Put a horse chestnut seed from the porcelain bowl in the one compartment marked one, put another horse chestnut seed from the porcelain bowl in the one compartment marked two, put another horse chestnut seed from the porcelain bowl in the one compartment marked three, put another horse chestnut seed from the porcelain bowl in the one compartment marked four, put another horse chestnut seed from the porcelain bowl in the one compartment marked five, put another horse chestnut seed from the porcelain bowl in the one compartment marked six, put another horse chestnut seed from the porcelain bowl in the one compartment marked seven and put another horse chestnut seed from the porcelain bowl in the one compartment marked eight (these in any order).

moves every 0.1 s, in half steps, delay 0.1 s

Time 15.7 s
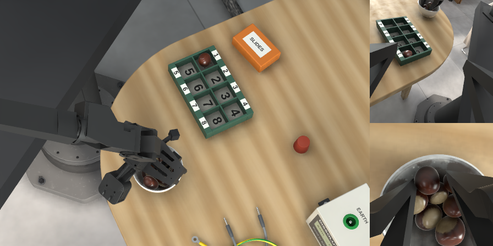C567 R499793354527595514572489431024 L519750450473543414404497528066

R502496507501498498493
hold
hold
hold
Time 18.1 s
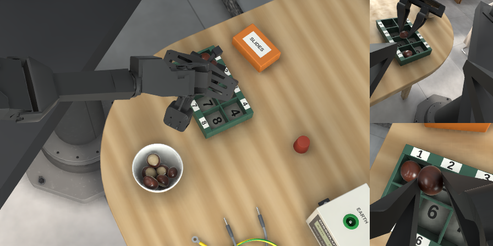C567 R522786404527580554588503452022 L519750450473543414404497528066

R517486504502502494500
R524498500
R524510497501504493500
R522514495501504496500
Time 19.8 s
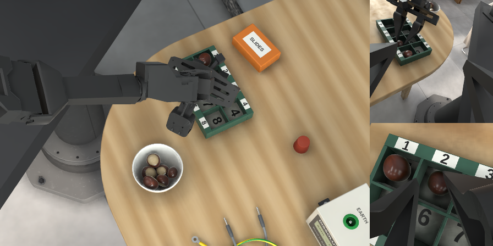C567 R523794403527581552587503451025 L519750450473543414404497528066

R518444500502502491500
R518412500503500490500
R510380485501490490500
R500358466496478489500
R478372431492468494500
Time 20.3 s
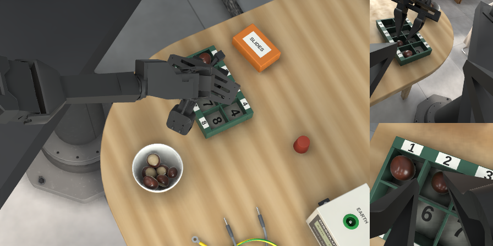C567 R522787402523582553590503456025 L519750450473543414404497528066

R456406397489460498500
R442436377487458502500
R434454368486458504527
R431458368487460502500
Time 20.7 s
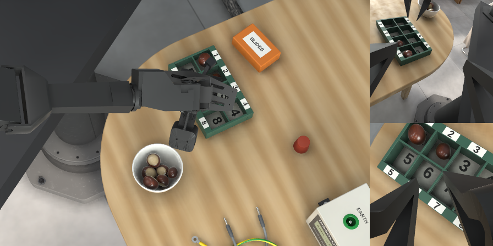C567 R513780386508586550597504478030 L519750450473543414404497528066

R430458372487460502500
R431462375487458502500
R432470376487460502500
R442478387489462501500
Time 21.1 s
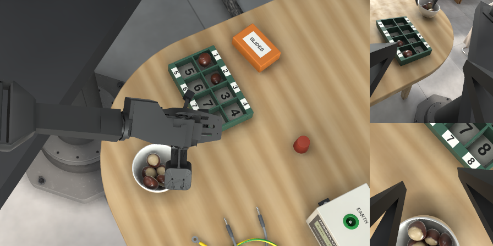C567 R501779366492590544600508501052 L519750450473543414404497528066

R451484400490468499500
R464484425491476498500
R476482448494484498500
R488476471
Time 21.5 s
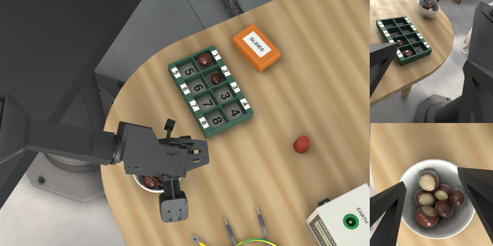C567 R494781353483591538598512515052 L519750450473543414404497528066

R497474485
R502472491499498492500
hold
hold
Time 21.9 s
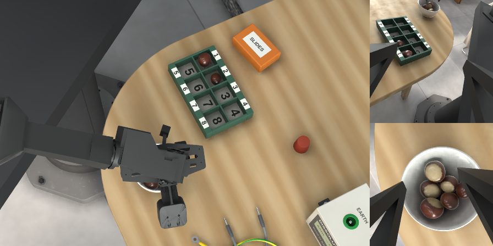C567 R493782352482591537598513517052 L519750450473543414404497528066

R508492499500500494493
R507514504498498499500
R503538508499498502493
R500554513500498506500
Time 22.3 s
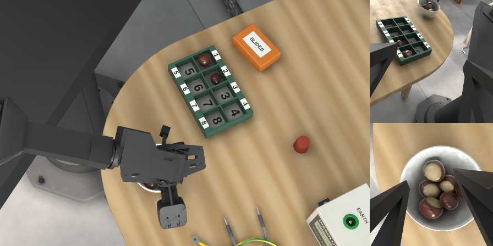C567 R493784351481591536598513517038 L519750450473543414404497528066

R499552517
R499542517
R500528516
R502516513
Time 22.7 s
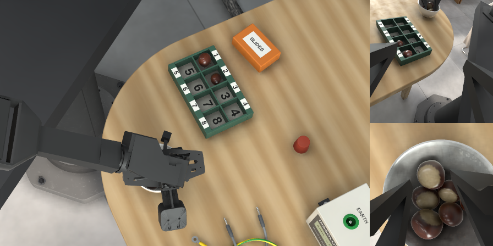C567 R492793353479591536597516517038 L519750450473543414404497528066

R502506510
hold
hold
hold
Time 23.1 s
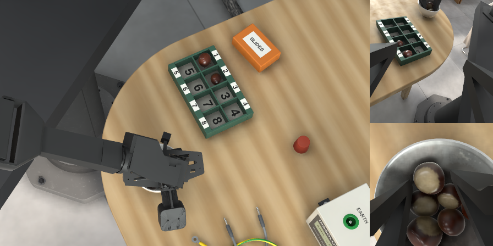C567 R492795353479591536597516517038 L519750450473543414404497528066

R502492507503498497493
hold
R503492505500498497493
R503492505500498497500
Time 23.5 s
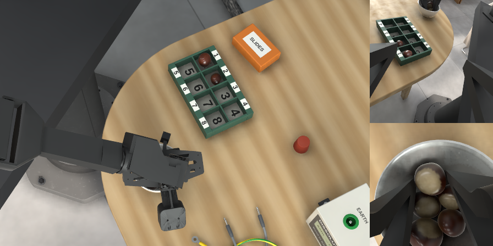C567 R492795354479590537597516518027 L519750450473543414404497528066

R505492504500498497493
hold
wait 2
R513466503501500493500
R520438501501502490500
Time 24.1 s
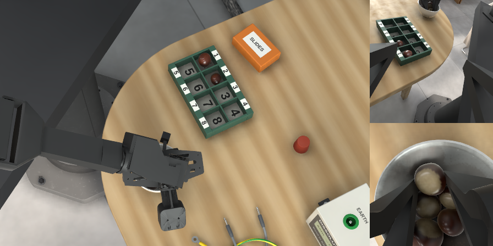C567 R492795354479591537597516518027 L519750450473543414404497528066

R524400497506508487500
R529366496513514485500
R544370516523520485500
R561398542529524488500
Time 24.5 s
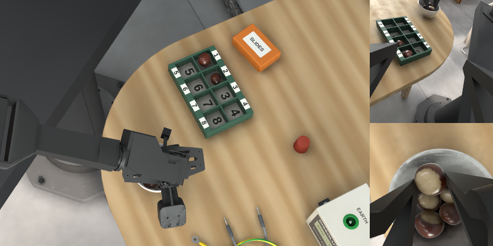C567 R493785354481589541598514515027 L519750450473543414404497528066

R580434576533526486500
R592462602533526486500
R595486620533524489500
R597494630533522489500
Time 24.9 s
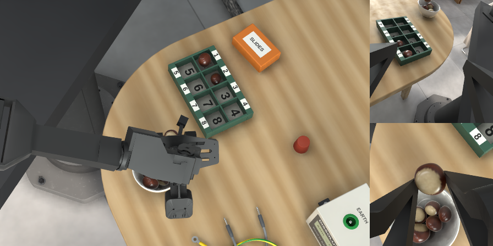C567 R504778364492582557600508502027 L519750450473543414404497528066

R598498629534522487500
R597502620532522488500
R589506605529520488500
R579508589525518490500
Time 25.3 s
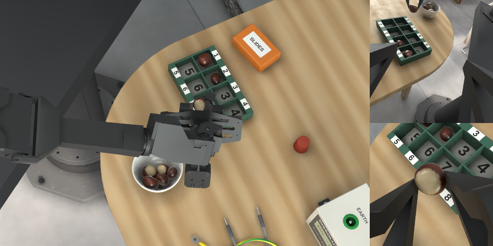C567 R518781382503572570599505491027 L519750450473543414404497528066

R562504569521514491500
R548498549515510492500
R532488530
hold
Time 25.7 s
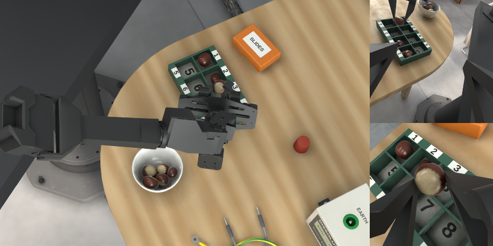C567 R526786392509565576599504485027 L519750450473543414404497528066

hold
R511474509504502495500
hold
R509476508
R511486509504500493500
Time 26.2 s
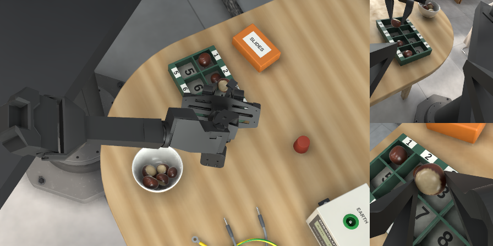C567 R528786393510564576599504483027 L519750450473543414404497528066

R513498509502498491500
R513508509
R512510508502498494500
R512502508503500497500
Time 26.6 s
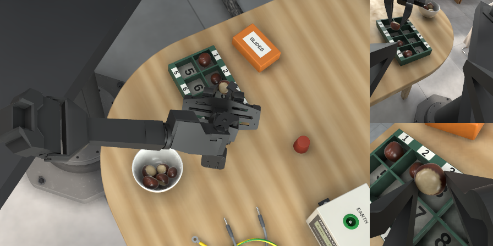C567 R528790393510564576599503484027 L519750450473543414404497528066

R512494510
hold
R511480509
hold
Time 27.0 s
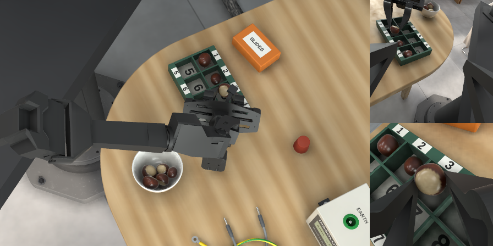C567 R528792393510564576599504484027 L519750450473543414404497528066

hold
R511476509503502497510
R511476509501502496503
R509476508502500494500
R508476509502500494500
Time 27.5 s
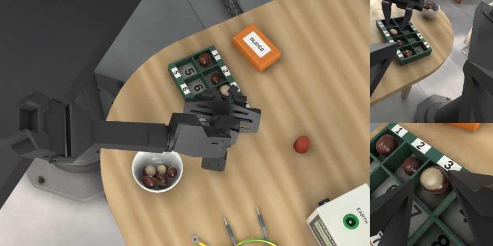C567 R529792393510564576598505483030 L519750450473543414404497528066

hold
hold
hold
hold
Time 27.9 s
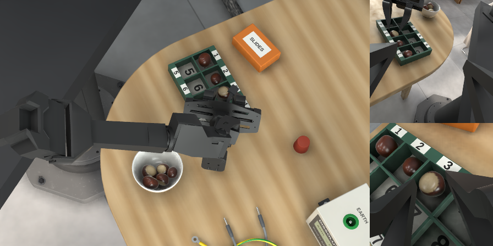C567 R529792393510564576598505483030 L519750450473543414404497528066

hold
R512444510502500491500
R515414507501500490500
R503392490492504494500
R488374468480508496500
R465384436469512500500
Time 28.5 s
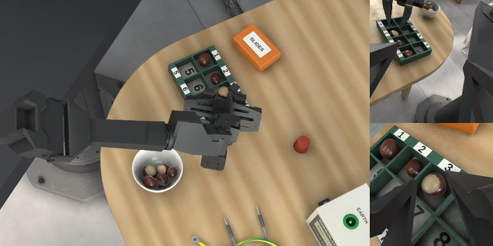C567 R528786391510567573598506481030 L519750450473543414404497528066

R445412408461516503500
R432436389456518505500
R428448375455520504522
R423454371454518505500
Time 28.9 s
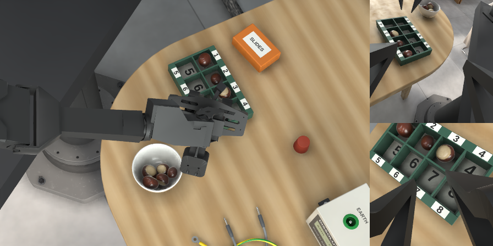C567 R517780377510583555596507472030 L519750450473543414404497528066

R422458373454516505500
R421462377454516505500
R421466383455516504500
R431474393458516503500
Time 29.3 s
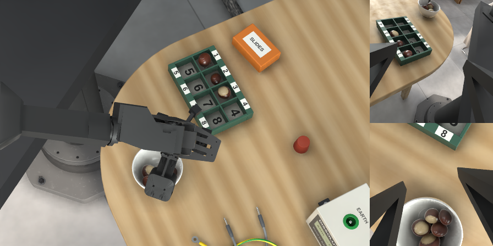C567 R503778358507594532593505462052 L519750450473543414404497528066

R440484407463514503500
R456488428472510499500
R472486447481508497500
R486480467488506495500
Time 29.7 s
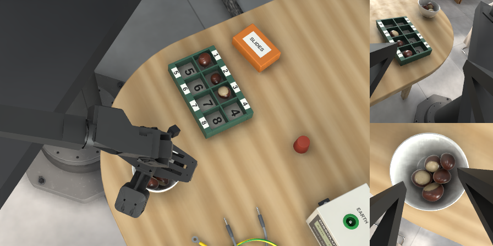C567 R494780346504599515590503457052 L519750450473543414404497528066

R498476480
hold
hold
R507484495489500498493
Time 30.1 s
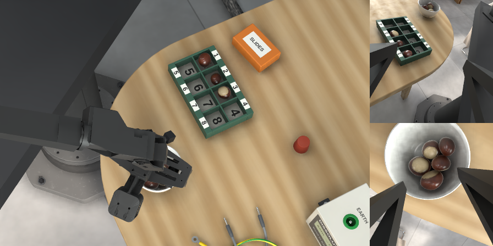C567 R493780345504599512590502456052 L519750450473543414404497528066

R505494497479500503500
R506502500471498509494
R507510504466496513500
R506510500463496513500
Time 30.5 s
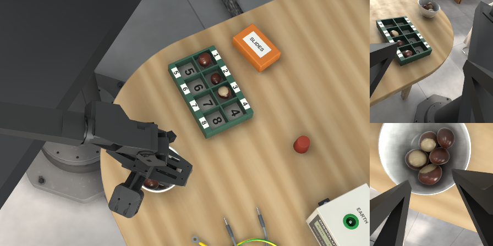C567 R492782343498600499589502455042 L519750450473543414404497528066

R504510495463498513500
R502516491468498510500
R499524492476498506500
R501526493487498502500
